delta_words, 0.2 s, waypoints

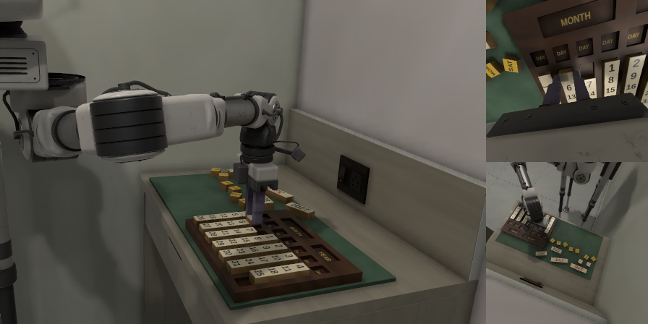R 43 385 936, 1 100 0, 37 0 -93, 24. Camera 437, 1 28 96, 100 -5 0

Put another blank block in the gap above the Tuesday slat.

R down 6 close 9
